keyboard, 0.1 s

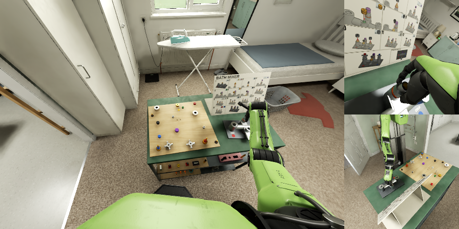R 508 642 458, 0 100 0, 78 0 63, 7, tips 1 32 124, 24 65 126, 7 44 76, -10 40 67. Base. Camera 734, 0 80 60, 100 0 0

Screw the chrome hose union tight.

> x7 thumb 2 0 0 index -1 0 0
